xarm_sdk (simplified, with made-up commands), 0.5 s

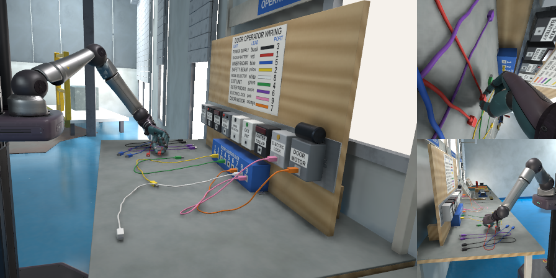R 560 137 21, -18 -71 -68, 97 -25 0, 3, tips 15 33 124, 16 58 125, 6 45 65, -9 41 57, -21 40 53. Base. Camera 329 -1246 392, 32 93 -21, 95 -31 6
arm.set_servo_cartesian([560.4, 137.5, 21.4, -179.8, 47.2, 75.8])
arm.set_gripper_position(31)
arm.move_thumb(15.4, 33.0, 123.8)
arm.move_index(15.8, 58.5, 125.2)
arm.move_middle(6.4, 44.5, 65.1)
arm.move_ring(-9.4, 41.1, 57.1)
arm.move_little(-21.3, 40.5, 52.5)
base.move(0.0, 0.0, 0.0)

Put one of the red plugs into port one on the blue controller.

arm.set_servo_cartesian([559.9, 138.2, 87.3, -180.0, 47.2, 99.4])
arm.set_gripper_position(0)
arm.move_thumb(17.1, 48.6, 118.4)
arm.move_index(18.6, 42.3, 119.2)
arm.move_middle(6.3, 44.5, 62.3)
arm.move_ring(-10.0, 43.7, 55.4)
arm.move_little(-21.3, 41.4, 50.7)
